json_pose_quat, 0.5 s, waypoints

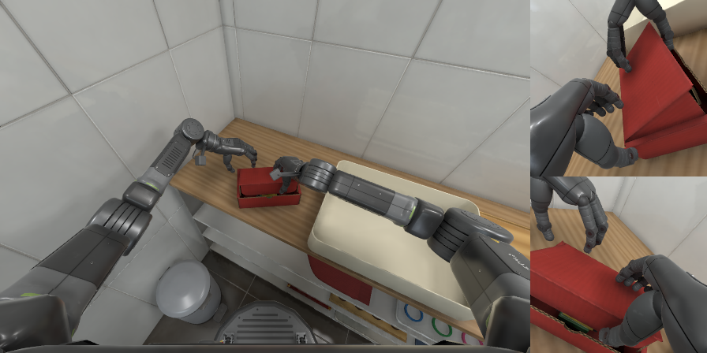R 520 -49 894, 12 27 -95, 97 15 17, 72, tips 13 4 124, 21 89 126, 4 92 125, -13 91 122, -28 91 109. L 581 81 893, 6 -21 -98, -23 95 -22, 62, tips 15 -8 124, 23 -83 126, 4 -86 125, -12 -87 122, -28 -89 109. Base. Head 0 50. Camera 72 -1 1450, 64 0 -77, 0 -100 0
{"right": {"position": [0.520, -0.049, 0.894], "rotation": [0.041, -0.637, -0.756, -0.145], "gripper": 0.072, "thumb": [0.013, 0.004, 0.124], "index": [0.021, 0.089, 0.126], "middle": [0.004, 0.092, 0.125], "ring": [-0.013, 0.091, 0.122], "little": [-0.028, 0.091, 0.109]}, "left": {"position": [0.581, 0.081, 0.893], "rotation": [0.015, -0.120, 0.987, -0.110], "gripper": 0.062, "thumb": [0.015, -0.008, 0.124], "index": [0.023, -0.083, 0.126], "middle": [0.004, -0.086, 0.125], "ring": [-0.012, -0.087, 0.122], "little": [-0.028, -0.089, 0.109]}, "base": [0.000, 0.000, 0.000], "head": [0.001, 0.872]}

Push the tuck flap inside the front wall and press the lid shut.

{"right": {"position": [0.516, -0.049, 0.889], "rotation": [0.049, -0.639, -0.755, -0.138], "gripper": 0.057, "thumb": [0.014, 0.010, 0.125], "middle": [0.004, 0.081, 0.125], "ring": [-0.013, 0.087, 0.122]}, "left": {"position": [0.507, 0.083, 0.897], "rotation": [0.027, -0.124, 0.975, -0.185], "gripper": 0.064, "thumb": [0.015, -0.007, 0.124], "index": [0.022, -0.086, 0.126]}}
